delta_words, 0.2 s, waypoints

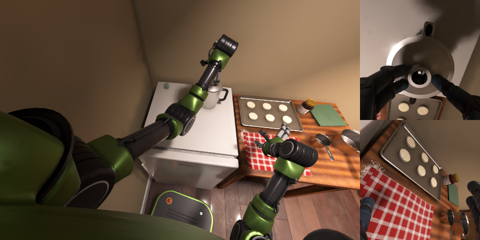R 438 609 315, 45 51 73, 60 -78 17, 126, tips 0 -75 146, 12 74 147, -12 74 147. L 185 536 618, 0 100 -3, 2 3 100, 31, tips 0 25 146, 12 -24 147, -12 -23 147. Base. Camera 1577, 0 83 55, 100 0 0

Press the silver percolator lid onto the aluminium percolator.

R right 0 tipaway 0i500500500m500500500 L left 23 up 17 away 12 ccw 2 open 15t500509500i500493500m500492500 B500500500
